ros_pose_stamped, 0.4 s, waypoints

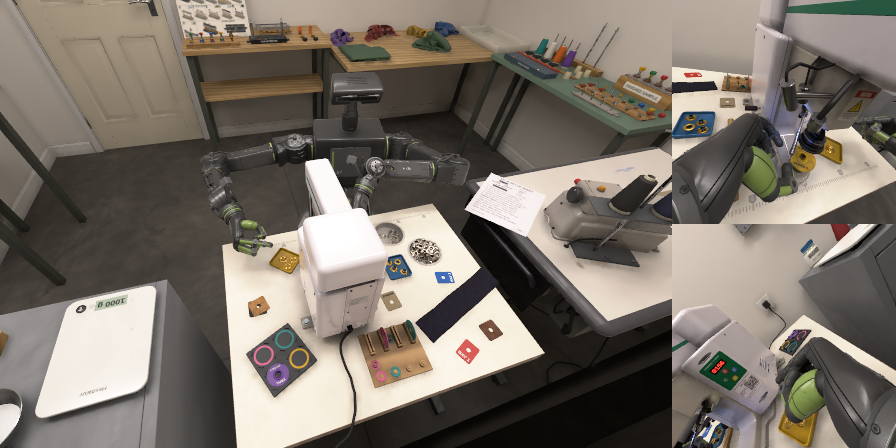R 575 -297 856, 36 92 -17, 93 -37 0, 0, tips 21 44 80, 17 48 125, 6 44 74, -10 40 66, -22 39 60. L 500 -111 832, 17 -76 -63, -98 -20 -2, 15, tips 17 -25 107, 17 -68 108, 6 -43 74, -10 -41 66, -21 -39 59. Base. Camera 1117 -191 1515, -67 10 -73, 10 99 4
right_pose: {position: {x: 0.5754, y: -0.2966, z: 0.8557}, orientation: {x: -0.634, y: -0.431, z: -0.531, w: 0.363}}
right_gripper: {position: 0.0000}
right_thumb: {thumb_x: 0.0210, thumb_y: 0.0443, thumb_z: 0.0802}
right_index: {index_x: 0.0171, index_y: 0.0482, index_z: 0.1247}
right_middle: {middle_x: 0.0060, middle_y: 0.0436, middle_z: 0.0745}
right_ring: {ring_x: -0.0101, ring_y: 0.0403, ring_z: 0.0663}
right_little: {little_x: -0.0224, little_y: 0.0386, little_z: 0.0596}
left_pose: {position: {x: 0.4995, y: -0.1110, z: 0.8320}, orientation: {x: 0.695, y: -0.577, z: 0.339, w: 0.265}}
left_gripper: {position: 0.0152}
left_thumb: {thumb_x: 0.0171, thumb_y: -0.0253, thumb_z: 0.1069}
left_index: {index_x: 0.0170, index_y: -0.0680, index_z: 0.1081}
left_middle: {middle_x: 0.0063, middle_y: -0.0431, middle_z: 0.0739}
left_ring: {ring_x: -0.0098, ring_y: -0.0407, ring_z: 0.0658}
left_little: {little_x: -0.0215, little_y: -0.0392, little_z: 0.0594}
base: {forward: 0.0000, left: 0.0000, turn_left: 0.000}

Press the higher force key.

right_pose: {position: {x: 0.5754, y: -0.2963, z: 0.8557}, orientation: {x: -0.634, y: -0.430, z: -0.531, w: 0.363}}
right_thumb: {thumb_x: 0.0205, thumb_y: 0.0443, thumb_z: 0.0804}
right_index: {index_x: 0.0171, index_y: 0.0485, index_z: 0.1249}
right_middle: {middle_x: 0.0061, middle_y: 0.0433, middle_z: 0.0753}
right_little: {little_x: -0.0224, little_y: 0.0386, little_z: 0.0595}
left_pose: {position: {x: 0.4919, y: -0.0711, z: 0.8345}, orientation: {x: 0.694, y: -0.577, z: 0.338, w: 0.265}}
left_gripper: {position: 0.0153}
left_thumb: {thumb_x: 0.0176, thumb_y: -0.0253, thumb_z: 0.1075}
left_index: {index_x: 0.0168, index_y: -0.0680, index_z: 0.1080}
left_middle: {middle_x: 0.0063, middle_y: -0.0432, middle_z: 0.0733}
left_ring: {ring_x: -0.0098, ring_y: -0.0407, ring_z: 0.0659}
left_little: {little_x: -0.0210, little_y: -0.0392, little_z: 0.0588}
base: {forward: -0.0001, left: 0.0000, turn_left: 0.000}
